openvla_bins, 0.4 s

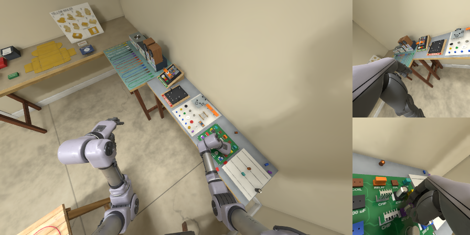R 336 225 865, 7 44 89, 98 13 -15, 5, tips 13 39 123, 22 60 126, 5 59 126, -12 43 56, -28 40 51. L -290 80 578, -7 38 92, -5 92 -38, 96, tips 15 12 123, 26 -105 124, 5 -106 125, -16 -106 122, -40 -102 103. Base. Head -6 64. Camera 929, 0 -43 -90

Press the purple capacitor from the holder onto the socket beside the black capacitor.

129 128 128 128 128 128 0 128 128 128 128 128 128 128 128 128 128 128 128 128 128 128 128 128 128 128 128 128 255 128 128 128 128 128 128 128 128 128 128 128 128 128 128 128 128 128 128 128 128
